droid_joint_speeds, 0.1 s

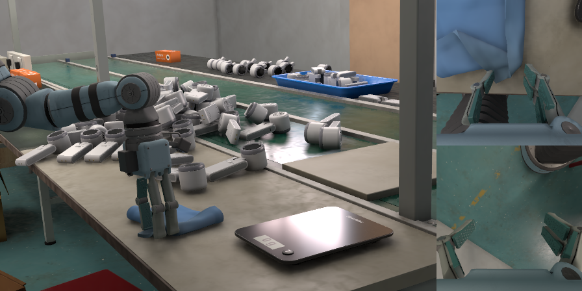R joints 31 24 83 23 -115 -3, 429 -355 863, 0 0 -100, 0 100 0, 120. L joints 30 8 71 11 -96 -130, 465 256 778, 8 -6 -100, 78 -62 10, 58. Torso joints 361. Camera 908 -738 1163, -30 93 -23, 95 29 -6

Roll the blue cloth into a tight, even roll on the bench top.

[-0.01, 0.01, 0.01, 0.01, 0.00, 0.00, 0.00, -0.06, -0.11, 0.09, -0.10, 0.05, 0.33, 0.51, 0.000]
